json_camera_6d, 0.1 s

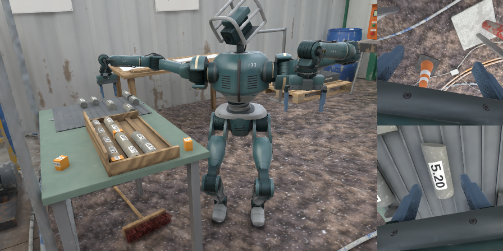R -474 -183 1687, 4 93 38, -89 21 -41, 64. L 424 -65 1044, 5 93 37, 98 3 -22, 110. Base. Camera 507, -5 -93 -37
{"right": {"position": [-0.474, -0.183, 1.687], "rotation": [0.460, 0.315, -0.830, -0.887, 0.209, -0.412], "gripper": 0.064}, "left": {"position": [0.424, -0.065, 1.044], "rotation": [0.211, -0.369, 0.905, 0.976, 0.031, -0.215], "gripper": 0.110}, "base": [0.000, 0.000, 0.000]}

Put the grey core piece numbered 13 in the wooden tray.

{"right": {"position": [-0.471, -0.146, 1.700], "rotation": [0.459, 0.307, -0.834, -0.887, 0.211, -0.411], "gripper": 0.064}, "left": {"position": [0.423, -0.065, 1.044], "rotation": [0.211, -0.369, 0.905, 0.976, 0.031, -0.215], "gripper": 0.110}, "base": [0.000, 0.000, 0.000]}
